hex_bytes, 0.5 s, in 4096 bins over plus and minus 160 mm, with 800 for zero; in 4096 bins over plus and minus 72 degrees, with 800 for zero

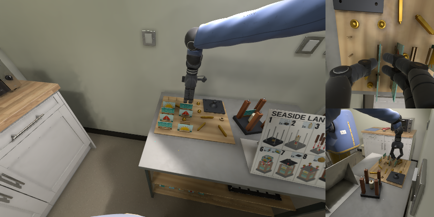R 158 502 634, 1 100 -1, -16 -1 -99, 9, tips 0 -16 176, 15 15 178, -15 15 179. Base. Camera 611, 0 68 74, 100 0 0

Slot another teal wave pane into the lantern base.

7E18068518047F7802F11800800800800800800800800800800800800
